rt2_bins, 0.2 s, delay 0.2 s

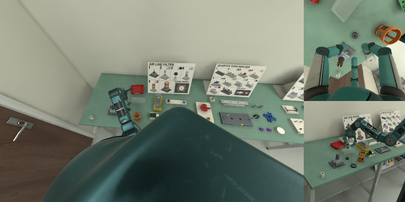R 485 -249 992, 0 0 -100, -70 72 0, 43, tips 0 -30 153, 26 15 153, -26 15 152. Base. Camera 69 -54 1718, 29 -40 -87, -81 -59 0

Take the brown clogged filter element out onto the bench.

0 154 150 129 129 129 131 180 128 128 128 128 128 128 128 128 128 128 128 128
